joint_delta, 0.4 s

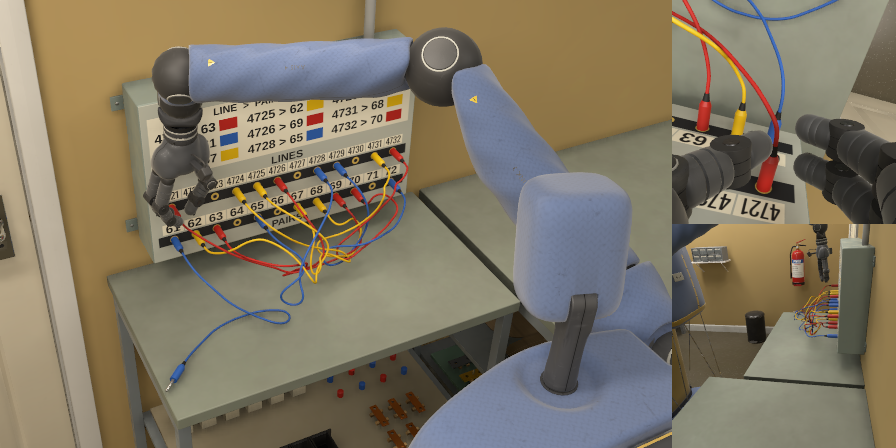R joints 120 -4 -120 65 -70 34 58, 920 150 247, 12 1 -99, -18 98 -1, 15, tips 0 -20 175, 15 17 177, -15 18 177. Torso joints 596. Base. Camera -484 616 1312, 69 -40 -60, -48 -88 3

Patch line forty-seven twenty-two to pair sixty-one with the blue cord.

R544517496611558541283508t500496501i500505500m500504501 T501 B500500500
